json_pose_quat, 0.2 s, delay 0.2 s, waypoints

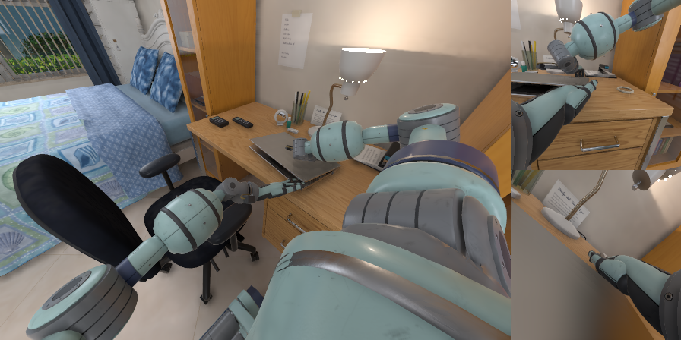R 307 -699 727, -21 -35 -91, -18 -91 39, 0, tips 65 95 80, 23 80 105, 5 84 111, -13 78 105. L 265 -382 745, -65 -25 -72, -12 97 -23, 31, tips 56 -104 74, 27 -142 99, -4 -158 94, -18 -145 97. Camera 107 -60 1206, 53 -53 -66, -70 -71 1
{"right": {"position": [0.307, -0.699, 0.727], "rotation": [0.188, 0.972, -0.108, -0.089], "gripper": 0.000, "thumb": [0.065, 0.095, 0.080], "index": [0.023, 0.080, 0.105], "middle": [0.005, 0.084, 0.111], "ring": [-0.013, 0.078, 0.105]}, "left": {"position": [0.265, -0.382, 0.745], "rotation": [0.352, 0.015, -0.927, 0.129], "gripper": 0.031, "thumb": [0.056, -0.104, 0.074], "index": [0.027, -0.142, 0.099], "middle": [-0.004, -0.158, 0.094], "ring": [-0.018, -0.145, 0.097]}}

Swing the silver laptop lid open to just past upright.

{"right": {"position": [0.307, -0.694, 0.728], "rotation": [0.190, 0.970, -0.120, -0.090], "ring": [-0.012, 0.066, 0.100]}, "left": {"position": [0.253, -0.386, 0.773], "rotation": [0.478, 0.061, -0.870, 0.105], "gripper": 0.035, "index": [0.027, -0.144, 0.096], "middle": [0.003, -0.167, 0.081]}}
